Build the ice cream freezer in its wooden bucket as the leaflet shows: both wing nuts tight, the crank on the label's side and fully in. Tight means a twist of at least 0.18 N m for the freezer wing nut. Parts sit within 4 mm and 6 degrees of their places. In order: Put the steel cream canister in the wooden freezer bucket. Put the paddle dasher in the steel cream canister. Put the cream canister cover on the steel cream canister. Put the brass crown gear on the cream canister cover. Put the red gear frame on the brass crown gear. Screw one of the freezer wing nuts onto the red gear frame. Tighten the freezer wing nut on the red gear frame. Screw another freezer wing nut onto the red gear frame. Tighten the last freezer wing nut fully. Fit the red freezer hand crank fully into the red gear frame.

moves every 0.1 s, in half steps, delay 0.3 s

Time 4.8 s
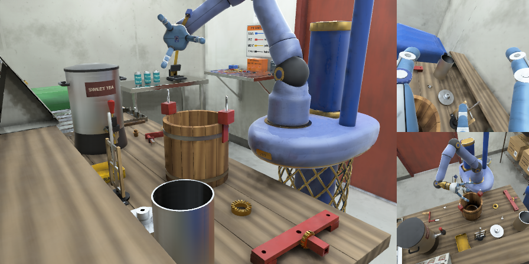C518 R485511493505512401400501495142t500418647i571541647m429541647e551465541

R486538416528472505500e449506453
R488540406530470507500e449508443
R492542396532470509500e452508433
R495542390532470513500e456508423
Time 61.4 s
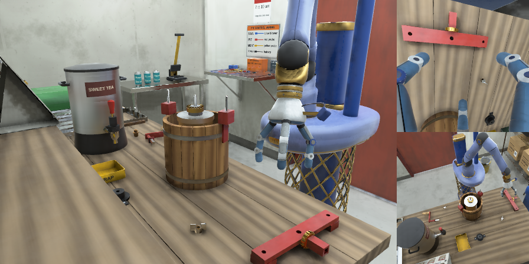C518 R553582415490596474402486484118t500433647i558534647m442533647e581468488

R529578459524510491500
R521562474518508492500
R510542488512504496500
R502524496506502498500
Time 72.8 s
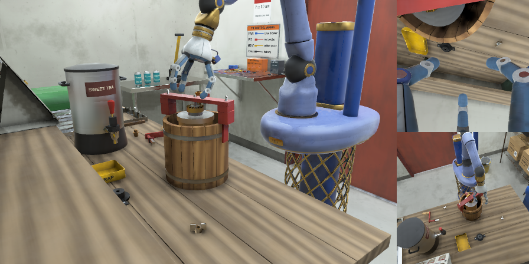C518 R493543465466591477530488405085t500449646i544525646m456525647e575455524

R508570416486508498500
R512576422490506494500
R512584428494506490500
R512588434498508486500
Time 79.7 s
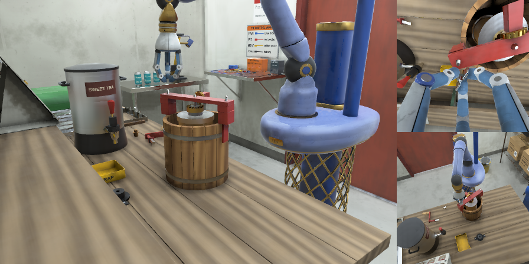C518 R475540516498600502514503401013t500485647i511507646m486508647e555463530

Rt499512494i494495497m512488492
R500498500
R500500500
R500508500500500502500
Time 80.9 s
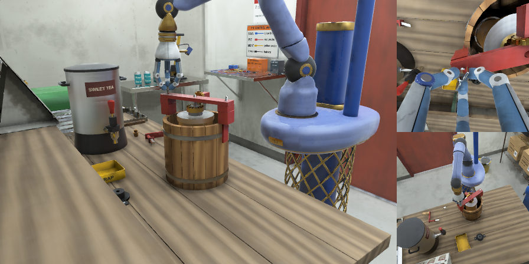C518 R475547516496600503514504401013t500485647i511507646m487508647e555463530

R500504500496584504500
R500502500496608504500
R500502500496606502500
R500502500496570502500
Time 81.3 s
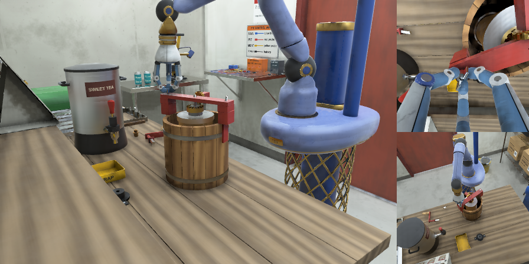C518 R475549516495600503475502403013t500485647i512507646m487508647e555463529

R500502500498528500500
hold
hold
R502500500t499509495i496497498m509491494
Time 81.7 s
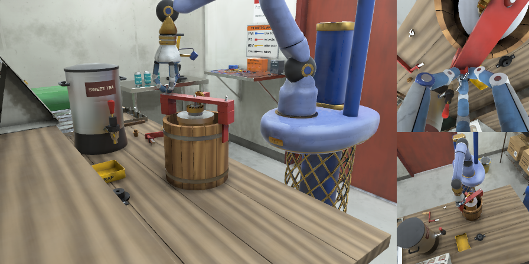C518 R475549516495600503439499421013t500486647i512507646m487509647e555463527

Rt500503498i499499499m503496498
R502496500498500498500t500499500i501500500m499500500
R504494502t500499500i501500500m499500500
R506492502498500496500t500498500i502500500m499500500
R506490502496500496500t500497500i502501500m498500499
R506492502496500494500t500494500i505502500m496501499
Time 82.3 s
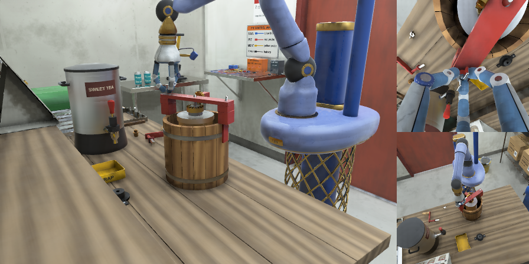C518 R475549516496600503439500421017t500484647i513508646m485511647e555463527

R508494506t500490500i511505499m491503498
R516496520498496498500t500488500i516507499m487504498
R527498537498490498500i515507499m487503499
R543498533500488500500i505503500m490500499
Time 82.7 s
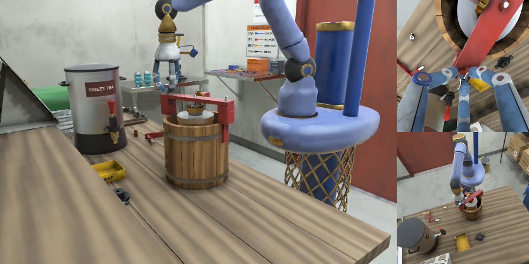C518 R476547517499600501439500421026t500480647i516511647m482514647e555463528

R552500509500488500500i499500501m494498500
R546500481500488500500m499497500
R531500461500488498500m504499500
R505500450500488498500m507499500
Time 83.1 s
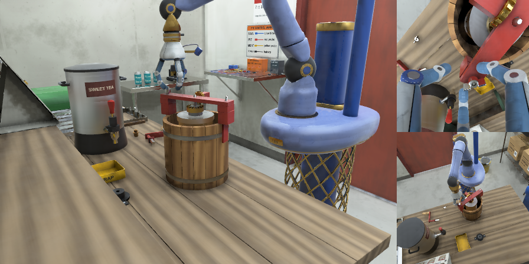C518 R483547522499600500444499417053t500469647i530517646m466518646e562459530

R483500446500486498500m510505501
R459502461500484500500m506510502
R446504487500484500500m504510502
R448504517500486500500m500511502
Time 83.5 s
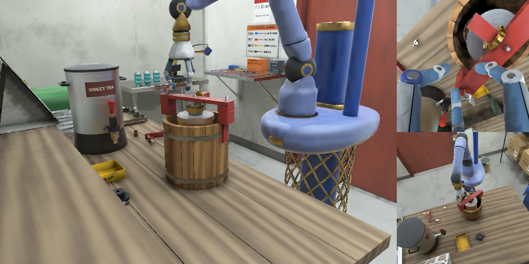C518 R488547515500600500450500413048t500469647i527516647m467507645e563459529

R459504539500488500500m498511502
R485502554500488500500m497507502
R509500554500488500500m497504501
R533500541500488502500m497502501
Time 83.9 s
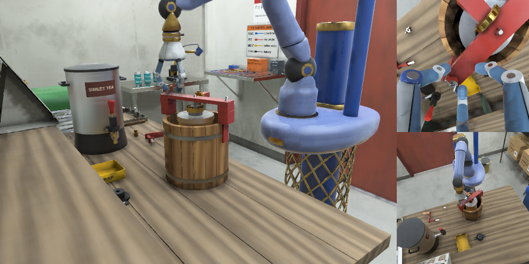C518 R478547514500600500459500409045t500469647i527516647m476516646e555463528

R547500523500488500500m499499500
R550498497500488500500m501497500
R541500473500488500500m503494499
R519500452500488500500m505493499
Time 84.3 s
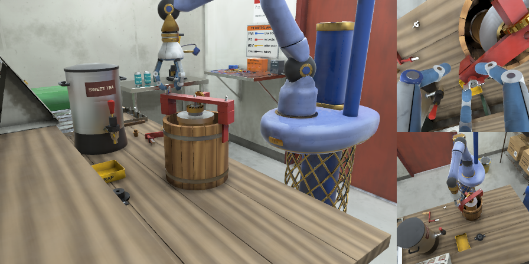C518 R483547524500600500468500405052t500469647i527516647m470526648e560460532

R497500448500488498500m506494498
R471500455500486498500m506499499
R453502473500486498500
R446504501500486500500m499505501
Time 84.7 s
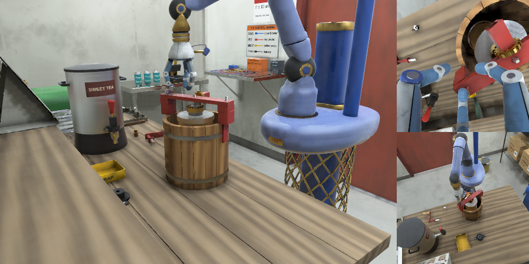C518 R488547519499600500475500403047t500469647i527516647m471513647e564459531

R451504527500488500500m496505502
R469502547500488500500m495504502
R493500556500488500500m494502501
R521500549500488502500m495500501
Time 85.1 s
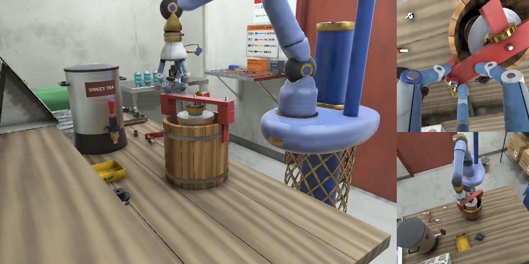C518 R478547516500600500486500401044t500469647i527516647m478516646e555463530

R541500533500488502500m497498500
R550498507500488500500m499496500
R546498485500488498500m502495499
R531500463500488500500m504496499
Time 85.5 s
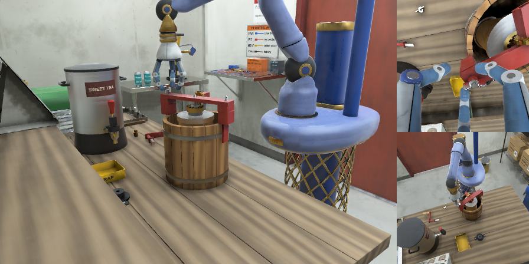C518 R481548526500600500494500400050t500469647i527516647m469520648e559461533

R509500452500488500500m506498499
R483500452500488498500m505500499
R459502463500486498500m502503500
R446504487500486500500m499505501
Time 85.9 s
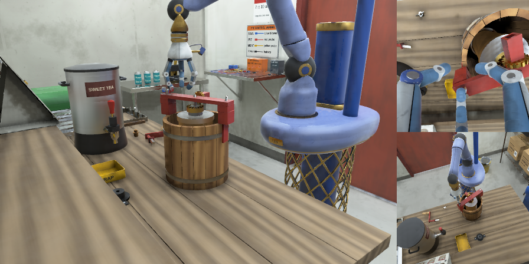C518 R487547521499600500502500400046t500469647i527516647m471510646e564459532

R446504513500488500500m498507502
R459502539500488500500m496506502
R479502554500488500500m496504502
R507500552500488502500m496501501
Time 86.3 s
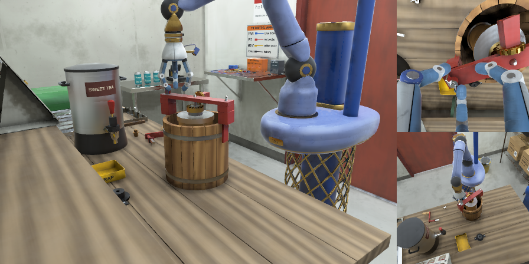C518 R478548517500600500512500401044t500469647i527516647m476515646e555463531

R531500543500488502500
R548498521500488500500m500497499
R550500497500488500500m502495499
R539500473502488500500m504495499
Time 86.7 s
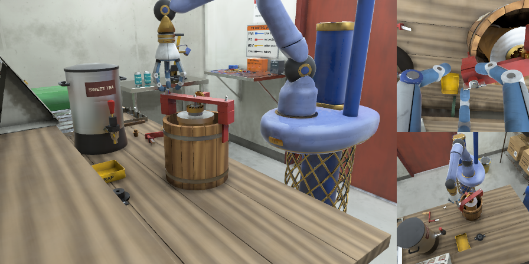C518 R478548527500600500521500402050t500469647i527516647m470521648e556462534

R521500454502488498500m505497499
R495500448500488498500m506500499
R471502453500486498500m502503500
R451502475500486500500m500505501
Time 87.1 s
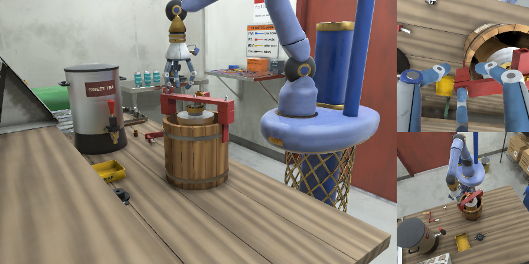C518 R485548524499600500529501404046t500469647i527516647m471510646e562459534

R444504499500488500500m497506501
R451502525500488500500
R465500539500488500500m495502501
R482502520m495500501
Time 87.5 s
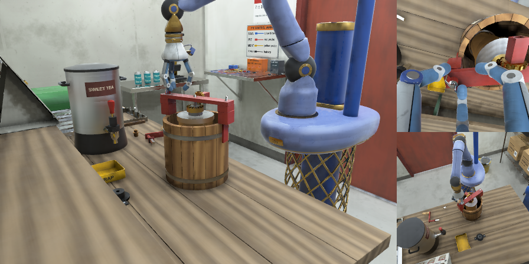C518 R478548518500600500537500407044t500469647i527516647m477516646e555463532

R494502492
R500502482m499497500
Rm501497500
hold
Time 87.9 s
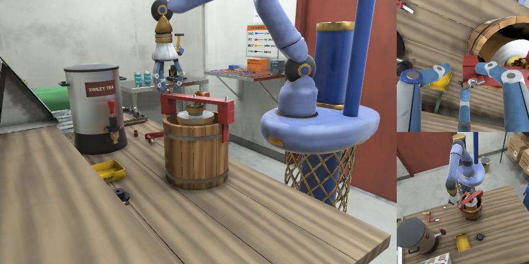C518 R473548522500600500542500409048t500469647i527516647m472519647e551465533

hold
R502500498498504500500t500503500i497498500m502499500
R502498496498510500500t500505500i496497500m505497500
R504498496500518500500t500505500i495497500
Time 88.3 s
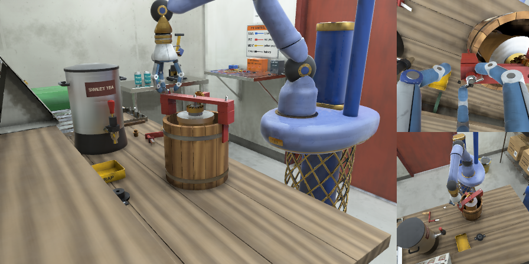C518 R473548521500600500542500409047t500469647i527516647m472516647e551465533

R504498496500526500500t500505500i495497500m505497500
R504500496500532500500t500505500i495498500m505497500
R504500498500538500500t500503499i497498499m503498499
R504500498500540500500t500507497i491495496m509495496
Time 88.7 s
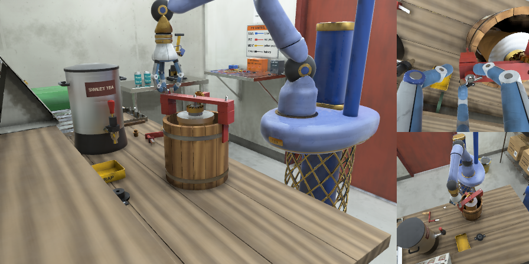C518 R474548520500600500534500406037t500474647i523513647m477514647e552465532

R504498498500540500500t500510495i486493493m514492493
R504498498500540500500t500507497i488495495m512493495
R506500500500540500500t500504499i493498498
R506500502500540500500t500492504i506507504m496501502
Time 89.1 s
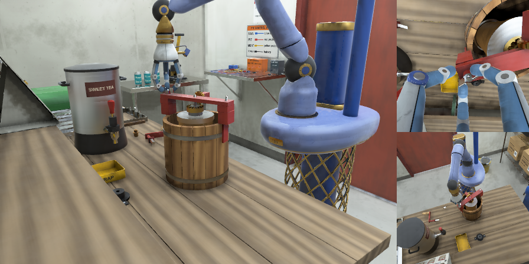C518 R474548519500600500504500400020t500483644i515507644m483511645e553464531

R504500502500540498500i507509505m496501503
R504500502500540498500i508510505m496500502
R504502498500540500500i507510504m497497501
R504502496500540500500i506510503
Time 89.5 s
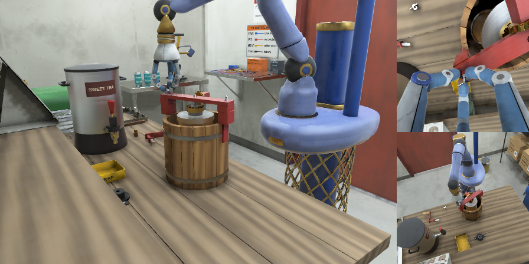C518 R475548519499600500479499402021t500482645i515505644m482513646e554464530

R504502496500540500500i505510502m499495500
R502500496500542498500i503510501m500494499
R502500496500542498500i501510501m501493499
R502502496500540500500m501492498
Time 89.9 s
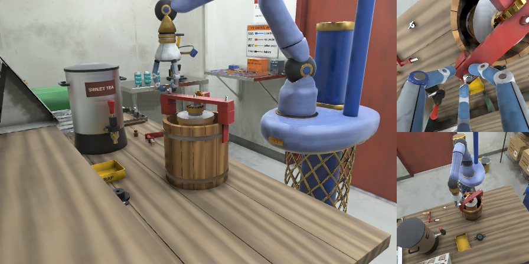C518 R476548519499600499452499412031t500478646i521509647m479515648e555463529

R502500496500538500500m502491498
R500500498500526500500i499511501
Ri498511500m503489497
Rm504488497
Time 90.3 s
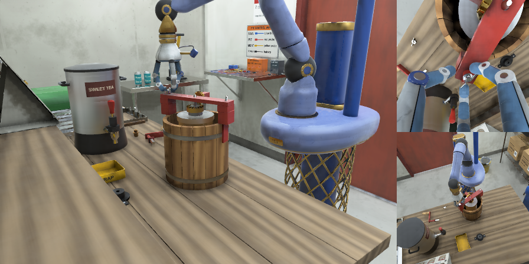C518 R477548519499600499429499430032t500478647i523508647m478516648e555463528

hold
R498500500500504500500i497513501m505487496
R500500498500518500500i496513501m505486496
R500500498500530500500i496514501m505485496
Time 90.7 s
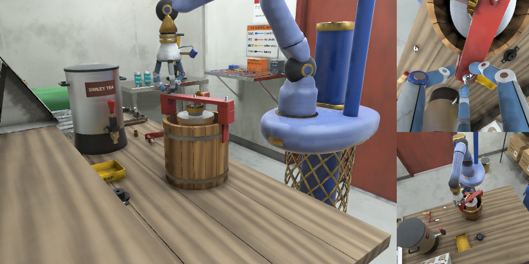C518 R477548518499600500424499435032t500478647i523507647m478515648e555463527

R500500498500526500500i495514500m506485495
Rm506484495
Ri494515500m507483495
hold
